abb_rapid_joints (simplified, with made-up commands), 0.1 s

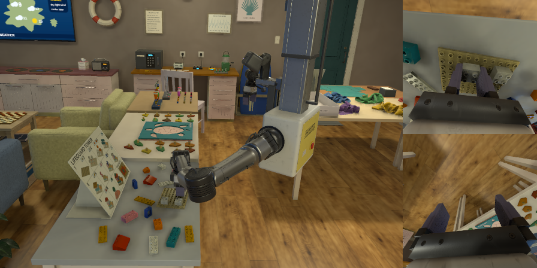R joints 107 74 -82 110 -77 111 -141, 420 -420 292, 0 0 -100, 0 100 0, 94. L joints 48 81 -61 128 77 -83 74, 362 388 33, 0 0 -100, -47 89 0, 30. Torso joints 280. Base. Camera -439 1446 832, 51 -78 -36, -83 -56 2
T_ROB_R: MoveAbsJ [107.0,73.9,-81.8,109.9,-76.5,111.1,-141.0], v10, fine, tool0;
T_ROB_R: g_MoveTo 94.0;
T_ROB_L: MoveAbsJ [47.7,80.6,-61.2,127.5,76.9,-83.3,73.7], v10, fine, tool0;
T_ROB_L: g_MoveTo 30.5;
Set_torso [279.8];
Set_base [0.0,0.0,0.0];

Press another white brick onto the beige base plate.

T_ROB_L: MoveAbsJ [47.4,80.7,-61.4,127.5,76.5,-82.9,73.7], v20, fine, tool0;
T_ROB_L: g_MoveTo 0.5;
Set_base [0.0,-0.1,0.0];
